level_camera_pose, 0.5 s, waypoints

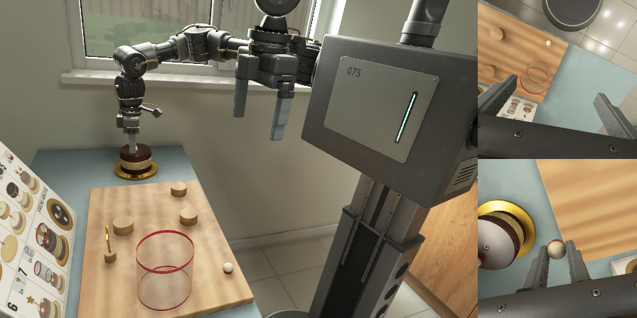R -312 446 920, 0 100 -1, 28 -1 -96, 25. L 53 166 509, 0 100 0, 53 0 -85, 110. Base. Camera 615, 5 43 90, 99 -12 0
R422611480500600499528499404025 L513542377500600500553500415110 B500500500

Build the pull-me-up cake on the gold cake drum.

R421616511500600500525500403024
